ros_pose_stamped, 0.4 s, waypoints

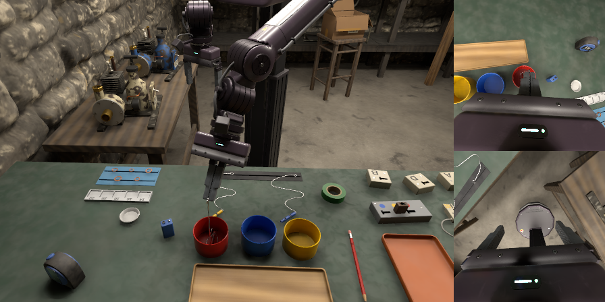R 373 45 204, 0 0 -100, 0 -100 0, 110. L 699 347 150, 56 11 -82, 35 -93 11, 1. Camera 1021 642 577, -64 -50 -59, -61 79 -1
right_pose: {position: {x: 0.3728, y: 0.0454, z: 0.2036}, orientation: {x: 1.000, y: 0.000, z: -0.001, w: 0.001}}
right_gripper: {position: 0.1100}
left_pose: {position: {x: 0.6994, y: 0.3465, z: 0.1505}, orientation: {x: -0.936, y: -0.184, z: -0.301, w: 0.001}}
left_gripper: {position: 0.0006}

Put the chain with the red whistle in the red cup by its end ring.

right_pose: {position: {x: 0.3730, y: 0.0451, z: 0.2039}, orientation: {x: 1.000, y: 0.000, z: 0.000, w: 0.000}}
left_pose: {position: {x: 0.7060, y: 0.3506, z: 0.0721}, orientation: {x: -0.938, y: -0.185, z: -0.294, w: 0.001}}
left_gripper: {position: 0.0000}
